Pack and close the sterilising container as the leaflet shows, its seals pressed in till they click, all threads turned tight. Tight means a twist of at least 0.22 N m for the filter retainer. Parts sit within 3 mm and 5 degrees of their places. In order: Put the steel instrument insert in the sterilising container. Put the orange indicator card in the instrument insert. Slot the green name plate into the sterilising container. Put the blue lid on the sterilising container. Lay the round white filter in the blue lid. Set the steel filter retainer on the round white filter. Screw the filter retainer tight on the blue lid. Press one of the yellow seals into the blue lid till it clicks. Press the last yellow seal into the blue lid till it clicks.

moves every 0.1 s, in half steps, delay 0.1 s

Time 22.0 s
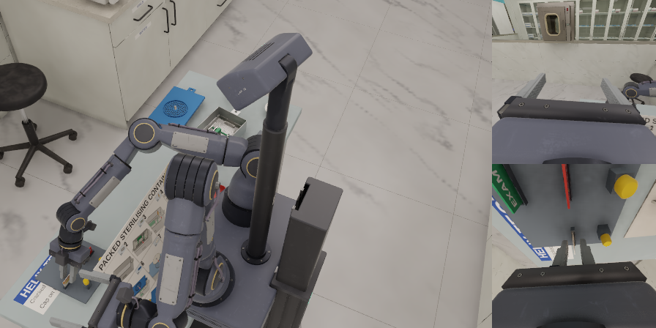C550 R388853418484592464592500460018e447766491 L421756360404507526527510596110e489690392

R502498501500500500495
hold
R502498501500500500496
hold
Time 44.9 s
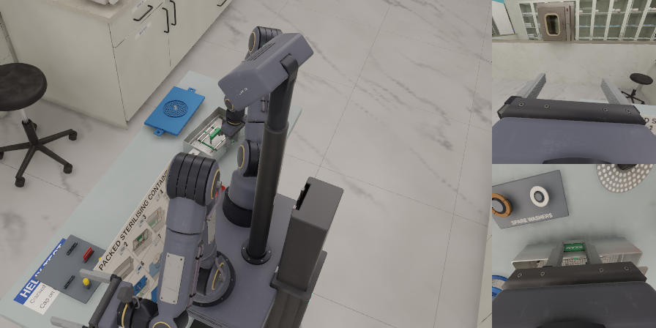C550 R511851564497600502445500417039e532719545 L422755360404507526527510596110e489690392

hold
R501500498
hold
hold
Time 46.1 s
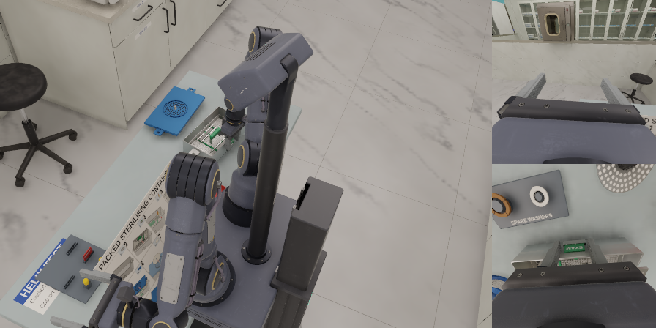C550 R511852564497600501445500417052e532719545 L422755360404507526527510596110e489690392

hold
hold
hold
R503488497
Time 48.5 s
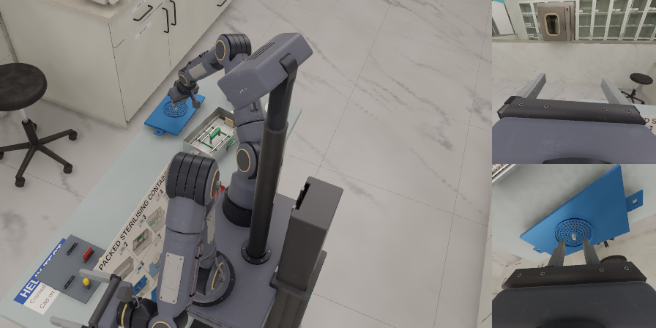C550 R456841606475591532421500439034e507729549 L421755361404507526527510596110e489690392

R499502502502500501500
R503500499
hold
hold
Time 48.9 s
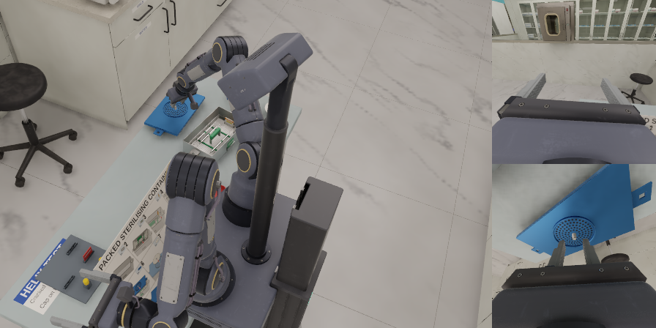C550 R455842608475591534420500440034e505731549 L422755360404507526527510596110e489690392

hold
hold
hold
R503496497
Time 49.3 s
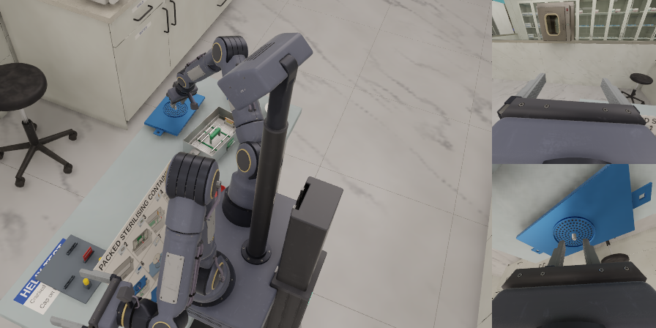C550 R455843607475591534420500440034e505731549 L422755360404507526527510596110e489690392

hold
hold
hold
R497510503
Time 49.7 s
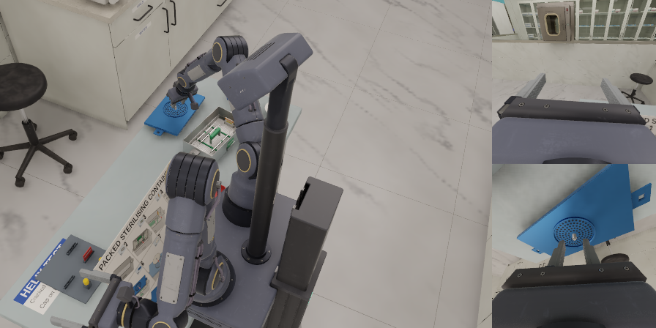C550 R455842607475591534420500440034e505731549 L422755360404507526527510596110e489690392

R493520508
R492528512
R491528514
R492526510
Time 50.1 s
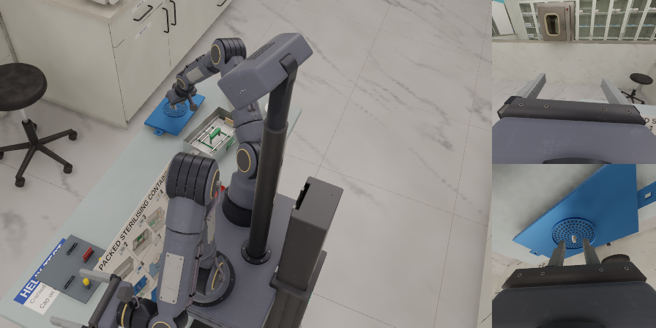C550 R453846609475591534420500440034e504735551 L422755361404507526527510596110e489690392

R494520506
R497508503502500501500
hold
hold
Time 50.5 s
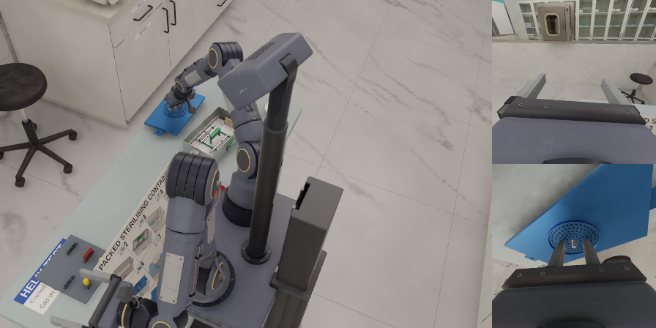C550 R452851611475591534420500440034e502739553 L422755361404507526527510596110e489690392

R503498499500500500466
hold
R501498498
hold
hold
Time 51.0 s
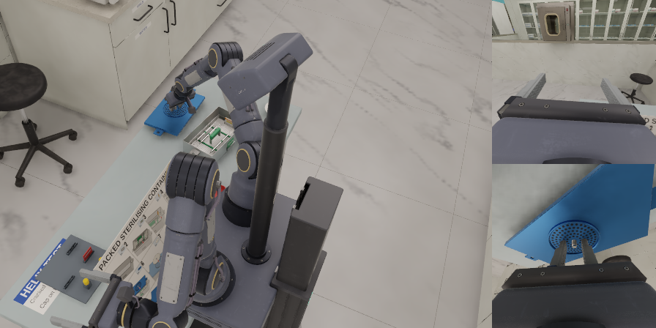C550 R452851611474591534420500440022e502739552 L422755360404507526527510596110e489690392

hold
hold
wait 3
R503480499e513490500
R506460496500502500500
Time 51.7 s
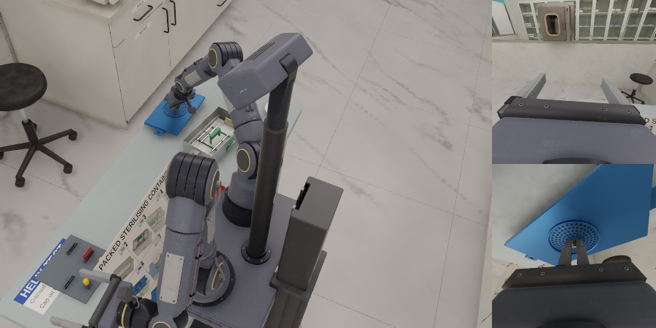C550 R452851611475591534420500440009e502739552 L422755360404507526527510596110e489690392

R520438484499504502500
R540428463500506500500
R560430449502508501500
R570440437500510500500
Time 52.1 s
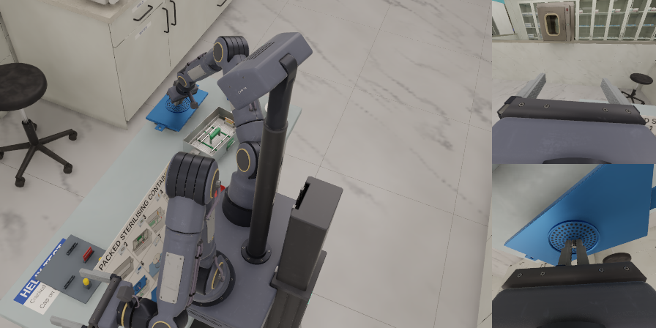C550 R456840608475591535418500442009e507729548 L422755361404507526527510596110e489690392

R578454433500510500500
R578460432500508500500
R583468429500508500500
R583476431500510500500
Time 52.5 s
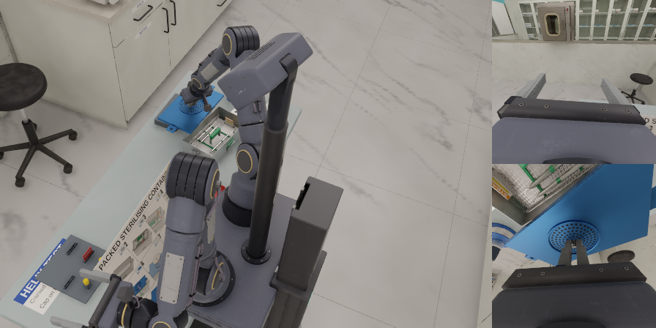C550 R472830594477590537415500448009e514713537 L422755361404507526527510596110e489690392

R578494433498510499500
R571508440498508499500
R550520458500506500500
R527522477
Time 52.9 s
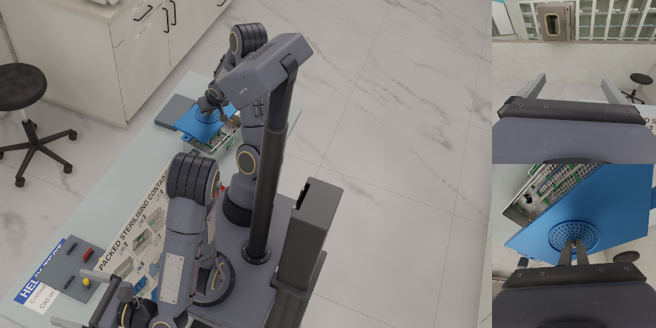C550 R489828580480591537411499454009e518705528 L422755360404507526527510596110e489690392

R511514491
R505504498
hold
hold
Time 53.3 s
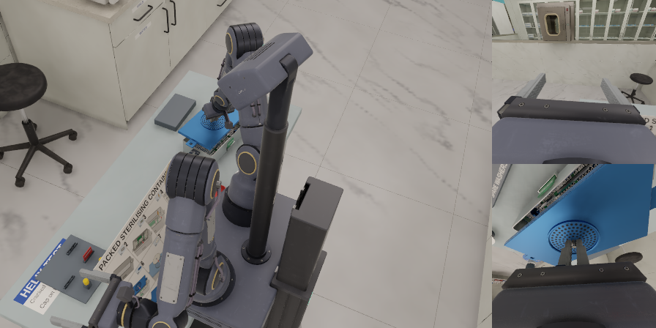C550 R492832577480590538411500455009e515706528 L422755361404507526527510596110e489690392

hold
hold
R504510495
R509524492
R511528491
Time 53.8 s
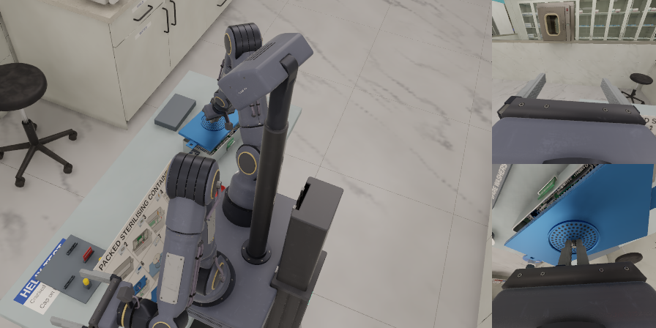C550 R493834577480590538411499455009e514707529 L422755360404507526527510596110e489690392

R511526491
R506522494
R503518497
R501516498
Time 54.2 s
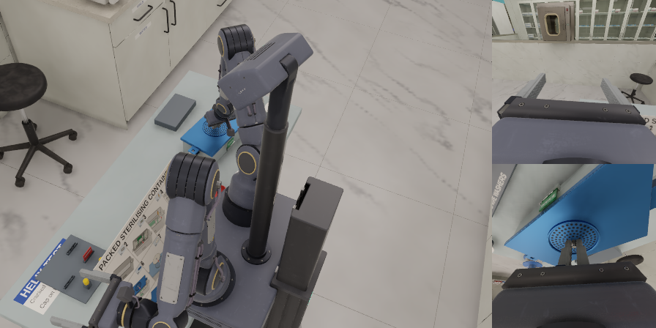C550 R494840576480591538411500455009e509711533 L422755360404507526527510596110e489690392

R501512498
R501506498
hold
hold
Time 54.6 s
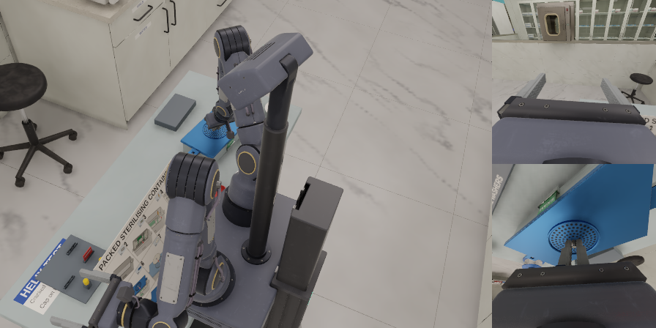C550 R494842576481590538411500455009e506713534 L422755360404507526527510596110e489690392

hold
hold
hold
hold
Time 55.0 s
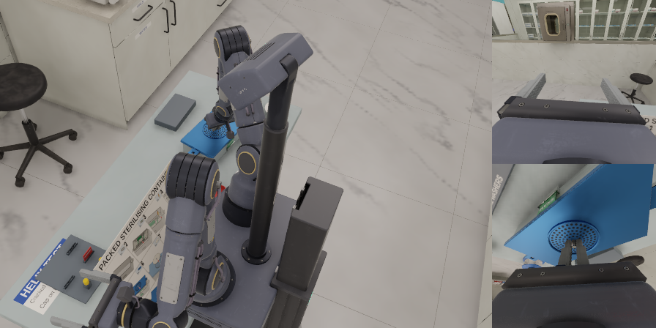C550 R494842576481590538411500455009e506713534 L422755360404507526527510596110e489690392

hold
hold
hold
hold
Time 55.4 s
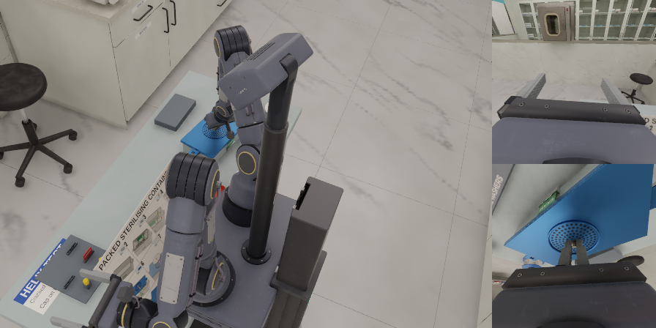C550 R494842576481590538411500455009e506713534 L422755360404507526527510596110e489690392

R501498498500500500515
R501500498
hold
hold
hold
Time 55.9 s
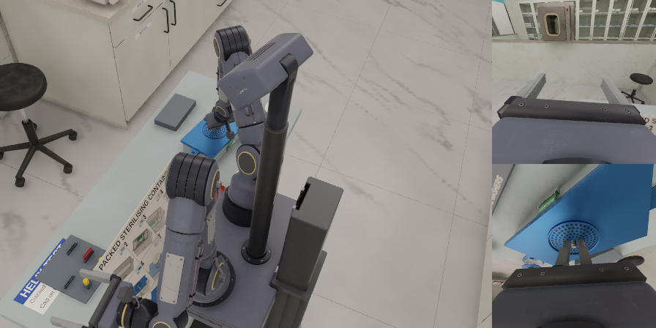C550 R494843576481590538411500455023e506713534 L422755360404507526527510596110e489690392

hold
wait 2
R504482493
R511466487500502500540
R525454489500508500540
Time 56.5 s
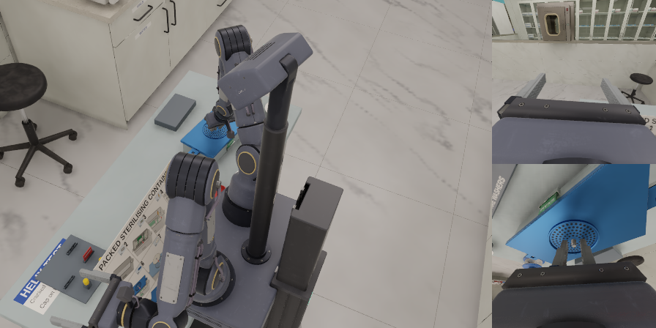C550 R495840575481590538411500455024e507712534 L422755361404507526527510596110e489690392

R544452500498514499540
R568462525498520499540
R586478546498526499540
R592492559498528499540
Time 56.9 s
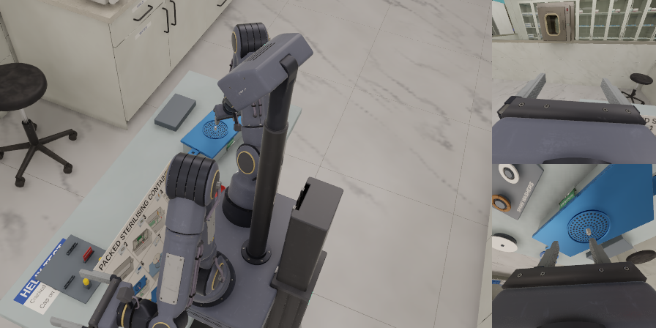C550 R506832577486591539406500466067e519705528 L422756360404507526527510596110e489690392

R594500564498528499528
R594506566498528499500
R593510568498528499500
R593516568498528499500
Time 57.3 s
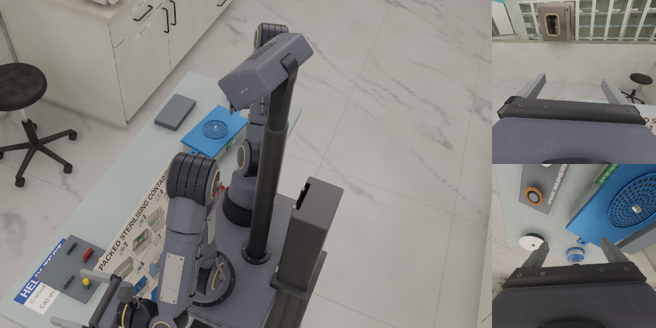C550 R525832591494592540401500486102e534708533 L422755360404507526527510596110e489690392

R591518567498528499500
R589522566498528499500
R584524564500528500500e541546535
R578532562500526500500
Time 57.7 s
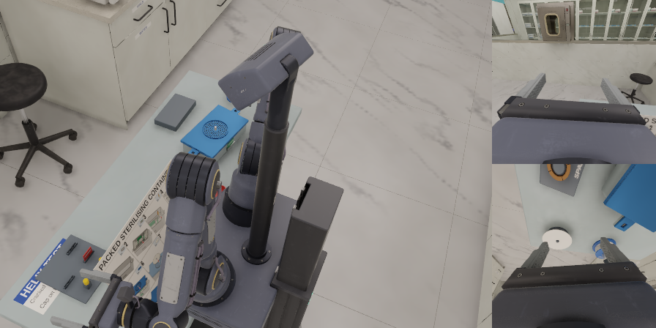C550 R544837606503592538400500507102e545716540 L422755360404507526527510596110e489690392

R566536554500524500500
R542534538500518500500
R522528522500512500500
R508514509
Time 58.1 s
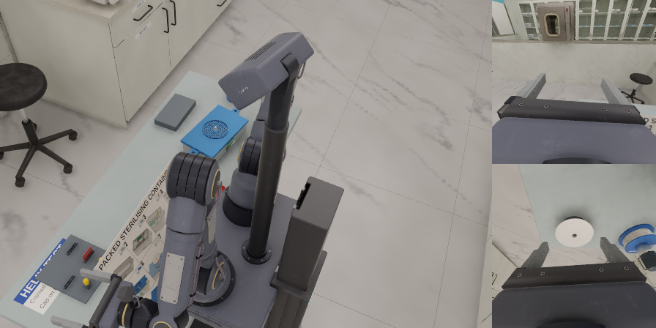C550 R557845617508593537403500523102e551727548 L422755361404507526527510596110e489690392

R502502501
hold
R499498497
hold
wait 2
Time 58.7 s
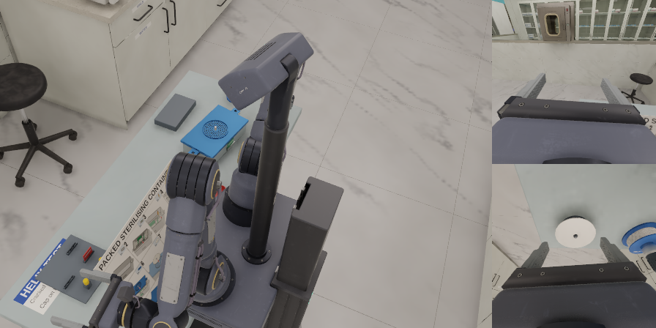C550 R557846617509593537403500524102e551729549 L422755361404507526527510596110e489690392

hold
hold
R498498499
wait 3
R501514504
R501532511
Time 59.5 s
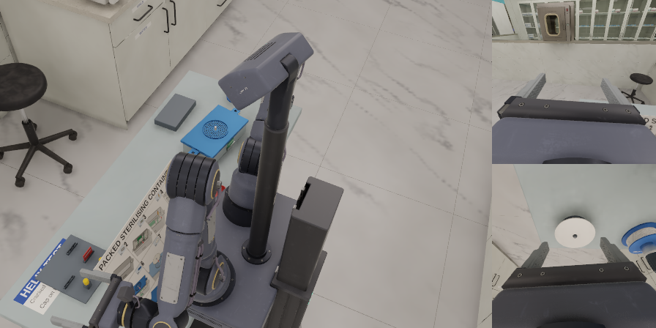C550 R557846618509593537403500524102e551729549 L422755361404507526527510596110e489690392

R499538515
R500530513
R500516506
hold
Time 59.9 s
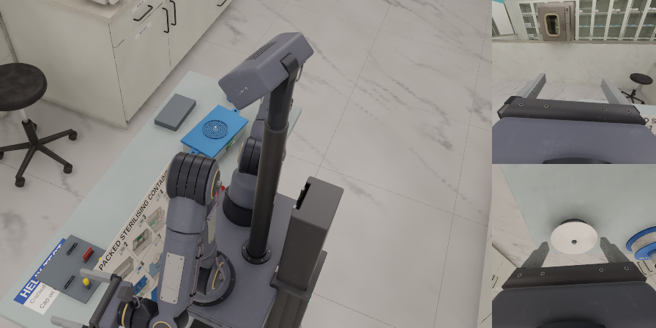C550 R557853621509593537403500524102e551735553 L422755361404507526527510596110e489690392

hold
R499496497500500500497
R499498497500500500496
hold
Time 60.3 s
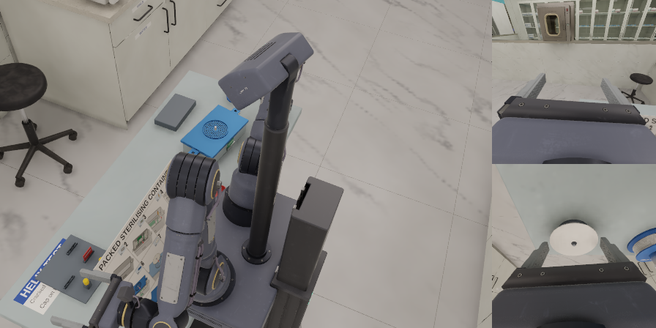C550 R557854621509593536403500524102e550736554 L422755361404507526527510596110e489690392

R501498498
R501498498500500500497
hold
R501498498500500500497
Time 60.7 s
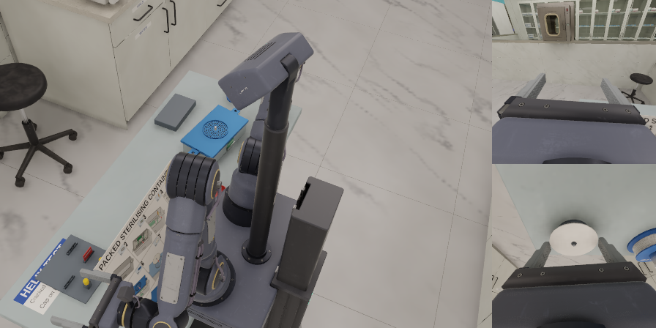C550 R557854621509593536403500524095e550736554 L422755361404507526527510596110e489690392

hold
R501496498500500500497
hold
hold
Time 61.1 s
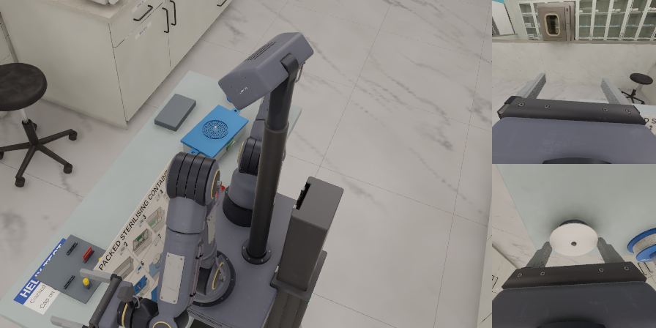C550 R557854621509593536403500524090e551736554 L422755361404507526527510596110e489690392

R498498499
hold
hold
hold
R499482497
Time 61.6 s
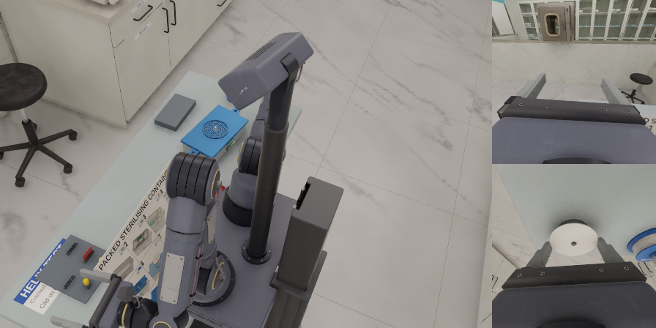C550 R557854621509593536403500524090e550736554 L422755361404507526527510596110e489690392

R496466494500498500500
R479448482500494500500
R457440466500488500500
R434442452500484500500
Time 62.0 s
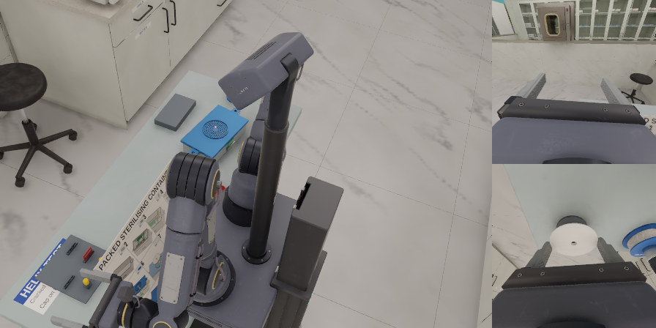C550 R555848619508593536402500522090e550731551 L422755361404507526527510596110e489690392

R423454442500484500500
R414462437500484500500
R412468434500484500500
R412472434500484500500
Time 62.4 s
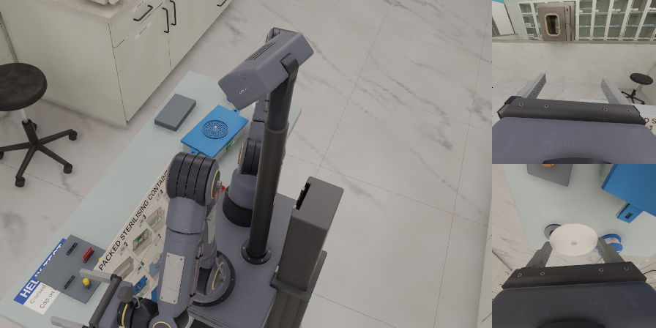C550 R539837608504593537401500510090e541718543 L422755360404507526527510596110e489690392

R412476436498482499500
R411480434498482499500
R411482434500484500500
R411488434500484500500e442478465
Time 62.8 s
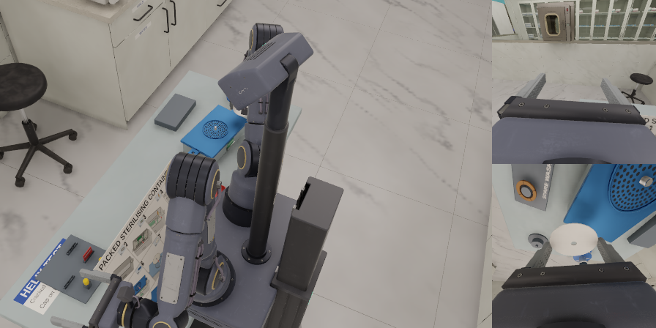C550 R520832594499593537400500497090e529709535 L422755360404507526527510596110e489690392

R410496436500484500500e437486468
R414512437499484502500e416496474
R426524445499484502500
R451530464500488500500
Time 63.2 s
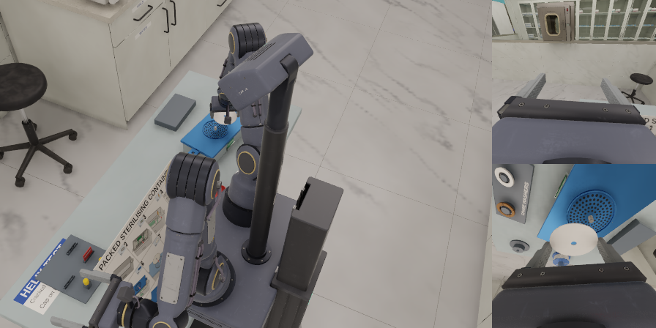C550 R501832581495593537401500486090e514706528 L422755360404507526527510596110e489690392

R477528482500492500500
R494516494
R499506497
hold
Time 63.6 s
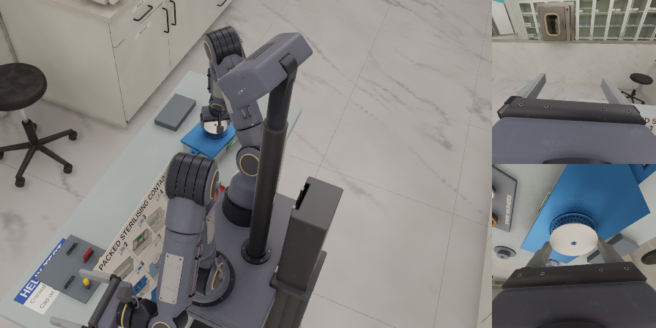C550 R494837576492593536402500480090e500710527 L421756360404507526527510596110e489690392

hold
hold
R502506501
R502514501
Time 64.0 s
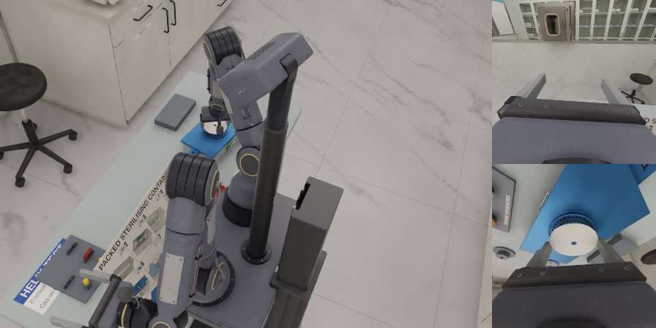C550 R494838576492593536402500480090e500710527 L422755360404507526527510596110e489690392

R502516501
R503514499
R503508499
hold
